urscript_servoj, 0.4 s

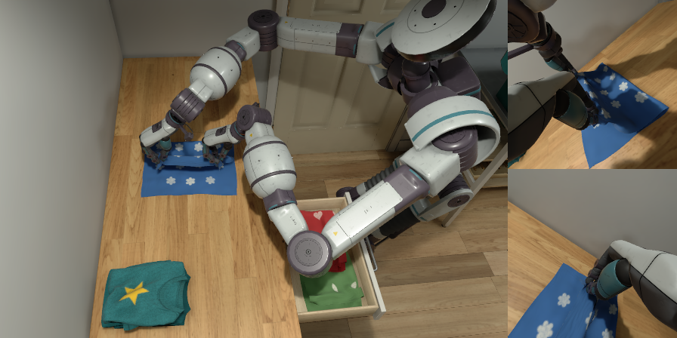R joints 110 31 -89 85 50 -66 62, 899 -60 903, 1 0 -100, 100 2 1, 0, tips 20 46 153, 30 62 154, 8 63 155. L joints 91 28 -72 114 34 -89 65, 693 -55 901, 1 0 -100, -98 18 -1, 0, tips 20 -47 154, 29 -64 155, 4 -59 153. Torso joints 423. Base. Camera 726 865 2019, -11 -60 -79, -99 11 5
servoj([1.9150, 0.5332, -1.5519, 1.4918, 0.8727, -1.1470, 1.0879]) # right
rq_move(255) # right
set_thumb([0.020, 0.046, 0.153]) # right
set_index([0.030, 0.062, 0.154]) # right
set_middle([0.008, 0.063, 0.155]) # right
servoj([1.5863, 0.4878, -1.2496, 1.9903, 0.5993, -1.5468, 1.1418]) # left
rq_move(255) # left
set_thumb([0.020, -0.047, 0.154]) # left
set_index([0.029, -0.064, 0.155]) # left
set_middle([0.004, -0.059, 0.153]) # left
set_torso([0.423])
set_base([0.000, 0.000, 0.0000])

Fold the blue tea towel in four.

servoj([1.8823, 0.4800, -1.5588, 1.4498, 0.8390, -1.1490, 1.1218]) # right
set_thumb([0.025, 0.082, 0.138]) # right
set_index([0.028, 0.042, 0.143]) # right
set_middle([0.007, 0.050, 0.148]) # right
servoj([1.5552, 0.5311, -1.2659, 1.9922, 0.5769, -1.5154, 1.1573]) # left
set_thumb([0.026, -0.084, 0.137]) # left
set_index([0.029, -0.038, 0.143]) # left
set_middle([0.007, -0.050, 0.148]) # left
set_base([0.000, 0.000, 0.0001])
